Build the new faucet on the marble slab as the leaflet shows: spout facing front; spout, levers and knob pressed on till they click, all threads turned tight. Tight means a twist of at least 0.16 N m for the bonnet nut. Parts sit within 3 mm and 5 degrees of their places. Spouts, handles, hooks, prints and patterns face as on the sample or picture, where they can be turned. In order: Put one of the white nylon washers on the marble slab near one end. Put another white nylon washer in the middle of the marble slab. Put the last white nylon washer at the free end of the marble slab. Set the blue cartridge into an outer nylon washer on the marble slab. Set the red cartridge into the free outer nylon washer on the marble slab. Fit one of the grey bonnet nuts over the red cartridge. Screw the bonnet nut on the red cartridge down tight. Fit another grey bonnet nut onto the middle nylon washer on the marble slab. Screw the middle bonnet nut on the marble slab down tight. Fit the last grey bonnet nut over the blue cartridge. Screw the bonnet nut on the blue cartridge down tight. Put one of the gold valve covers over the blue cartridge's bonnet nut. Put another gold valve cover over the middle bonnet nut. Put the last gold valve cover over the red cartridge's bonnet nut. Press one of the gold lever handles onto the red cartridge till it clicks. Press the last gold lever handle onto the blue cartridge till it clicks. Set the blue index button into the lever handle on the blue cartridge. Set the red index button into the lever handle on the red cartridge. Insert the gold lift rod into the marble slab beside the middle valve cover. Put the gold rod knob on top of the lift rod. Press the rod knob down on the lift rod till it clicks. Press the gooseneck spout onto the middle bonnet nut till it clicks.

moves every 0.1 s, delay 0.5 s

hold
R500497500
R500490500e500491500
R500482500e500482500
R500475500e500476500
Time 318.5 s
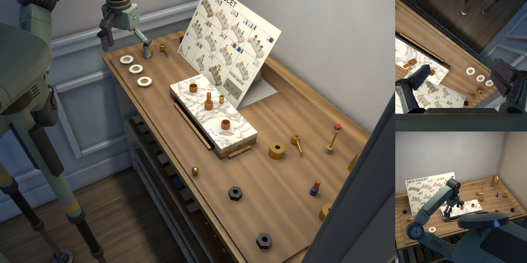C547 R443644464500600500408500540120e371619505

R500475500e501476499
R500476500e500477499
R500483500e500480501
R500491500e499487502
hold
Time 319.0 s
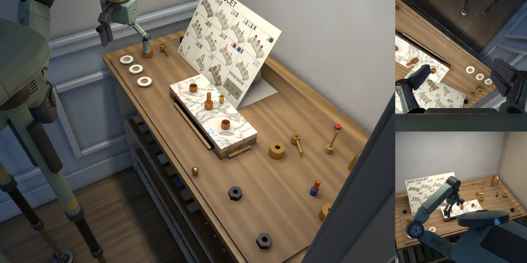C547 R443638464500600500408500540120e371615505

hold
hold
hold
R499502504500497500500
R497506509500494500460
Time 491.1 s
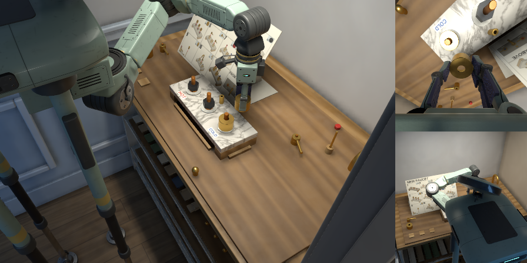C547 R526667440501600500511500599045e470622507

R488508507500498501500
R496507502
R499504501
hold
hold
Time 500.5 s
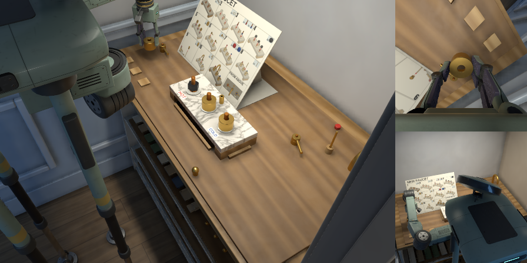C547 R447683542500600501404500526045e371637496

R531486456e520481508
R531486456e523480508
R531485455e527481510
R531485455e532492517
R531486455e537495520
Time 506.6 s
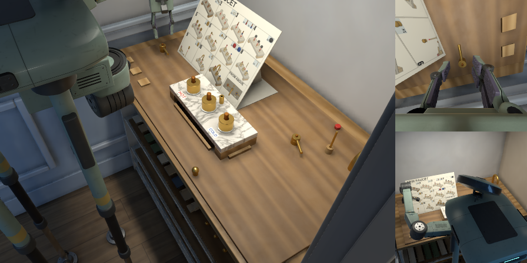C547 R460679553500600499403500474048e385635506

hold
R500503500500497500500
R500507500500494500500
R500516499500493500500
R500523499500493500500
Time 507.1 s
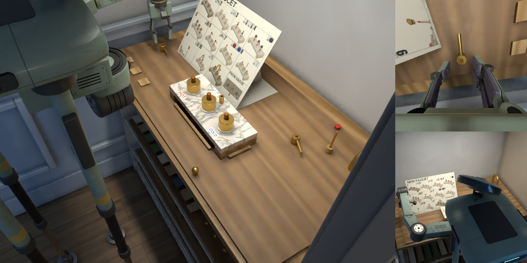C547 R458687558500600500405500469048e385639507

R500522500500495500500
R500516500
R500508500
hold
hold
R500500500500500500460
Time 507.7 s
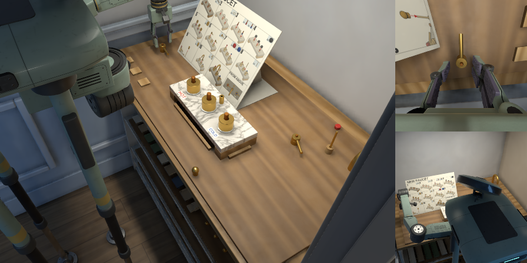C547 R458692558500600500408500462048e384641507

R500500500500500500460
R500500500500500500460
R500500500500500500460
R500500500500500500465
hold
hold
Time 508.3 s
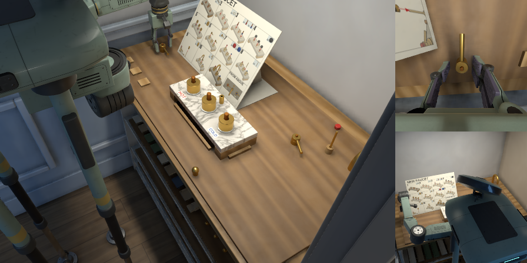C547 R458697558500600500409500459048e384643507

hold
hold
hold
hold
hold
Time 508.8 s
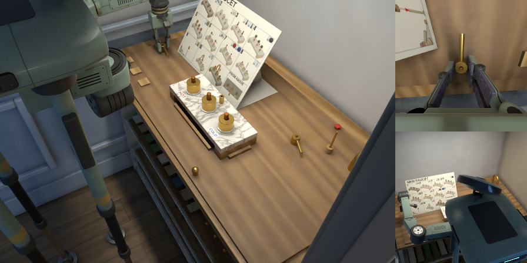C547 R458697558500600500409500459026e384643507

R500495500
R500488499
R502476496
R504468490
R509465477500499500500
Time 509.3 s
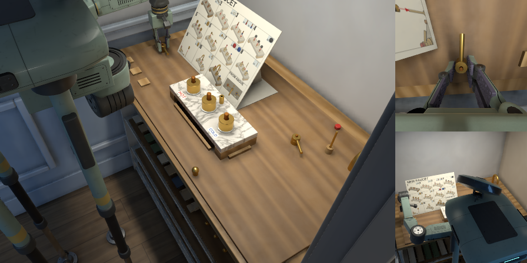C547 R458697558500600500409500459025e384643507

R515468465500498500500e498478493
R519473455
R520480451499498500500
R521484450
R521485449499498500500
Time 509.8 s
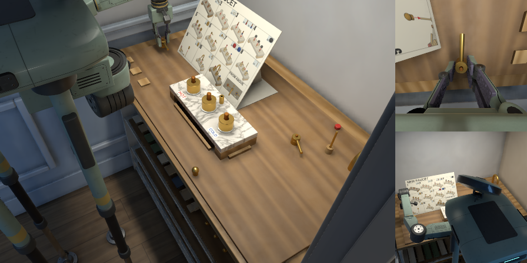C547 R459689556500600500409500459025e384639507

R521486450
R522485449499499500500
R521485450499499500500
R521485450499498500500
R521486450
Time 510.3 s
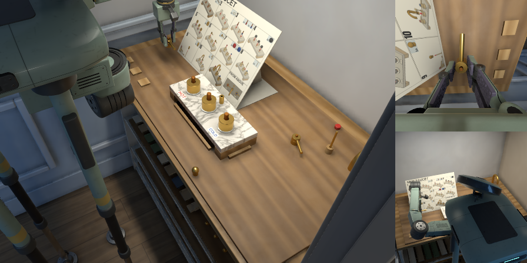C547 R468677534500600501410500456025e384630504

R521486450499498500500e522492509
R522486450e527495512
R522487451e533500516
R519493455500499500500e532498513
R516499461500498499500
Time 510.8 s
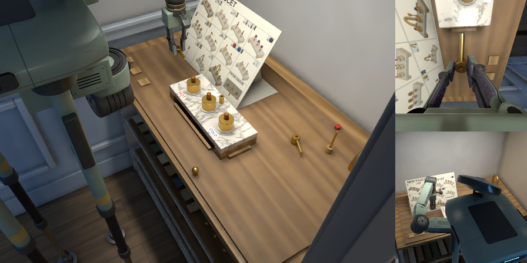C547 R477670511500600500411500454025e389621504

R510505476
R505507488
R502506497499500500500
R501503500
hold
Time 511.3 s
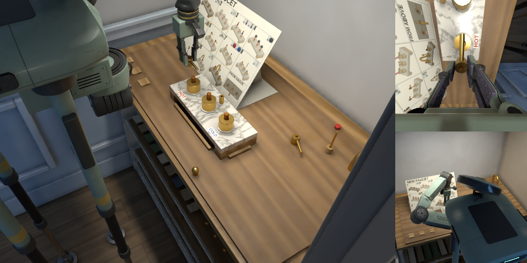C547 R488663484499600501412500452025e403618509

hold
hold
hold
hold
R500505500500499500500
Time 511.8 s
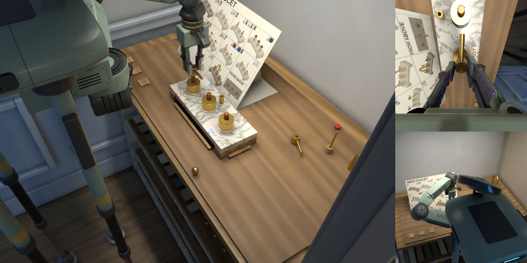C547 R491666477500600500413500451025e407617510

R501511500500497500500
R501514500
R500512500
R500507500
R500503500
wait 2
R500503500
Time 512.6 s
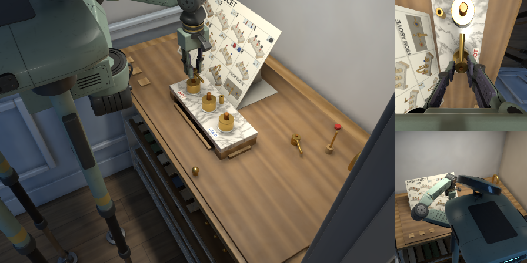C547 R491669477500600500414500448025e408618510

R500506500
R500510500
R500511500
R500514500
R500516500
R500515500
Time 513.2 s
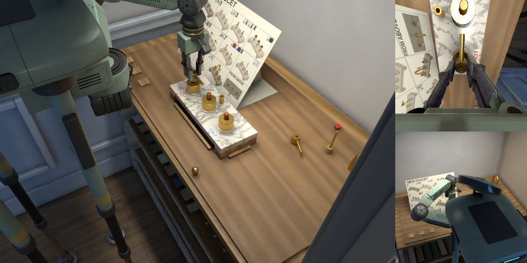C547 R491672477500600500414500448025e407619511

hold
hold
hold
R500507501
R500504500
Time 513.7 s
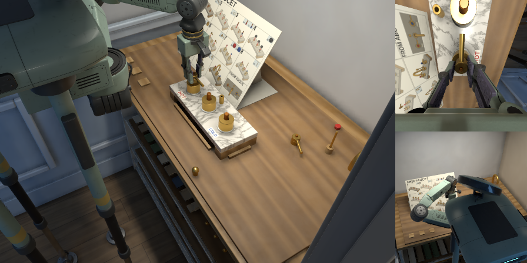C547 R491674477501600500414501448026e408619511

R500500500
R500497500
R500496500
hold
hold
R500496500500500500518
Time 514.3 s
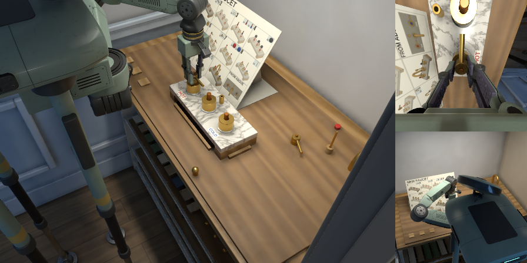C547 R491674477501600500414501448025e407620511

hold
R499498500
hold
hold
hold
hold
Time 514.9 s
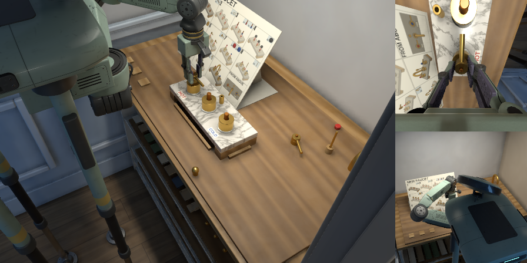C547 R491673477501600500414501448029e407620511

hold
R500495500
R501489500500500500505
R504479499500501500500
R508474495500503500500
R520478488500505500500e531496507
R532489481500506501500e548499511
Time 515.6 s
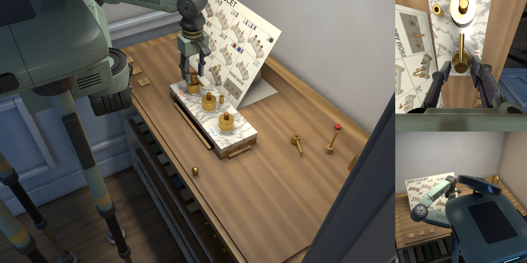C547 R491673477500600500414500448043e407619511

R542500476500507501500e559498509
R546506473500507500500e565506507
R547508473500507499500e564509504
R548510472500507499500
R548510472500507499500
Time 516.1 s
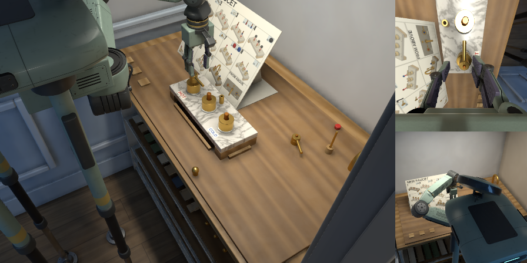C547 R496663474501600500412501453048e413616511

R549510472500507499500e559508490
R548510473500507499500e559517489
R548511473500508499500e557516484
R547511473500507499500
R548510472500507499500
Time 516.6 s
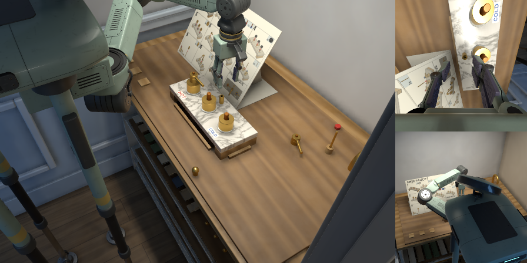C547 R520667460499600500407499464048e445618513

R548510473500507499500
R548510473500508499500
R547513474500507499500
R544517475500507499500
R536524480500506499500
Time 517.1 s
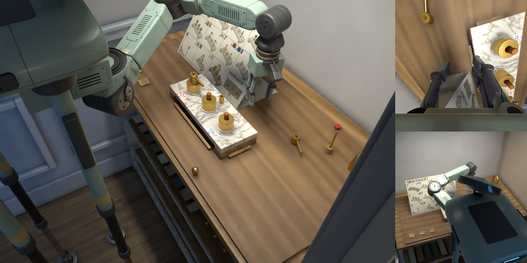C547 R544672445499600500403499476048e474623505

R525528487499505498500
R513524495499504498500
R505517499
R501509500
hold
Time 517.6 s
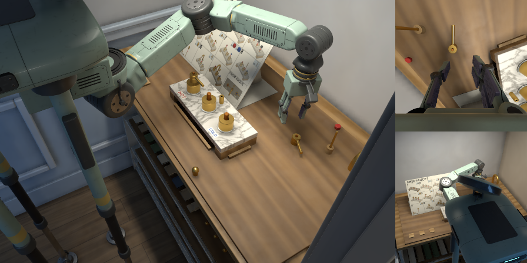C547 R567678431499600501401499489048e496627489

R500500501500500500500
hold
hold
hold
R499504500
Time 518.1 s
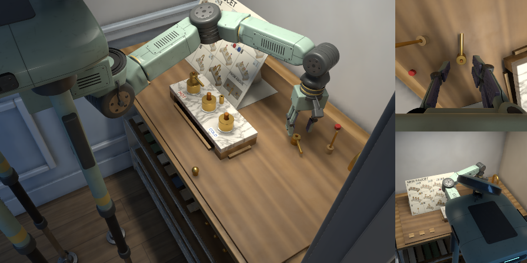C547 R572687429500600500400500493048e501633485

R499510500
R500518500
R500522500500501500500
R500520500
R500515500
R500507500
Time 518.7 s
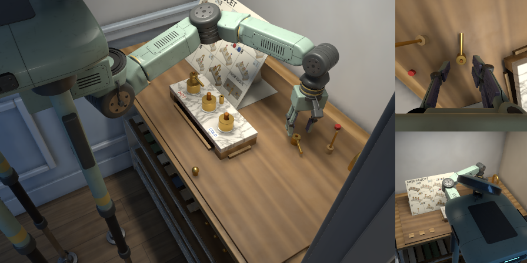C547 R572688429500600500400500493048e501633485

hold
hold
R500500500500500500460
R500500500500500500460
R500500500500500500460
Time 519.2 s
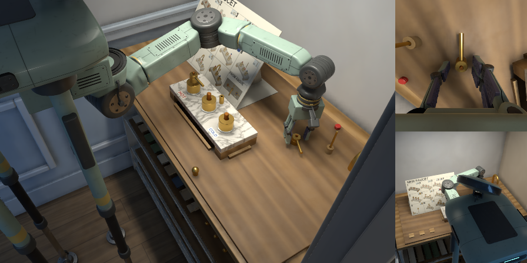C547 R572697429500600500400500494048e502637486

R500500500500500500460
R500500500500500500464
hold
hold
hold
hold
